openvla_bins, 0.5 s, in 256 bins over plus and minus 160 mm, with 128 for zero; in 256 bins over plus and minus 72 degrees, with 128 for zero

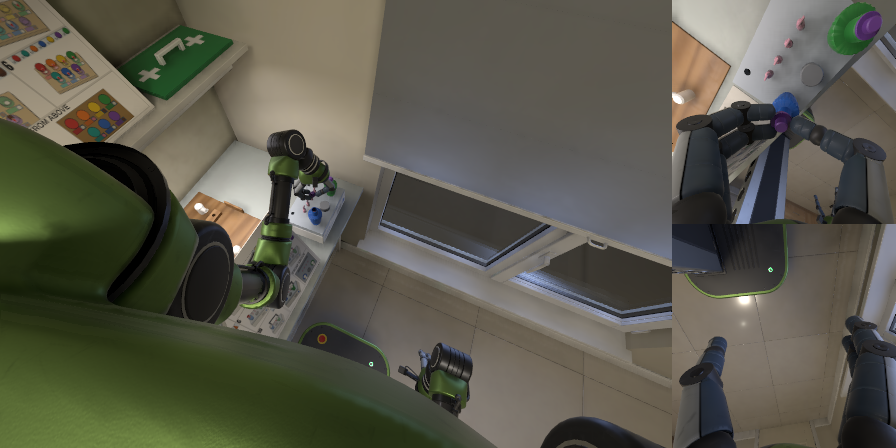R 250 475 792, 5 38 92, 42 -85 33, 126, tips 0 -75 146, 12 74 147, -12 74 147. L -74 -92 852, -9 49 87, 99 -7 14, 13, tips 0 15 129, 12 -17 130, -12 -14 130. Base. Head 25 62. Camera 916, 0 -47 -88

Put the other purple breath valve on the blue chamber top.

128 128 128 128 128 128 255 128 128 128 128 128 128 128 128 128 129 146 141 130 132 127 0 128 128 128 128 128 129 128 128 128 128 128 128 128 128
